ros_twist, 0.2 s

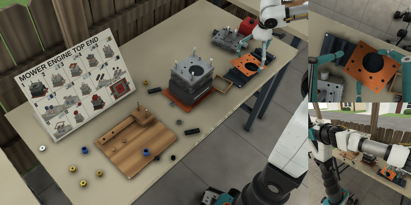R 345 -554 60, -2 -6 -100, 26 96 -6, 117, tips 0 -60 200, 60 32 199, -60 32 199. Base. Camera 55 532 1024, 40 -47 -79, -77 -64 0

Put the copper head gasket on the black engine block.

twist: {linear: {x: 0.035, y: 0.068, z: 0.093}, angular: {x: -0.03, y: -0.02, z: 0.04}}
gripper: {position: 0.102}
thumb: {thumb_x: 0.000, thumb_y: 0.000, thumb_z: 0.000}
index: {index_x: -0.015, index_y: -0.005, index_z: 0.000}
middle: {middle_x: 0.015, middle_y: -0.001, middle_z: 0.000}
cmd_vel: {linear: {x: 0.000, y: 0.000}, angular: {z: 0.00}}
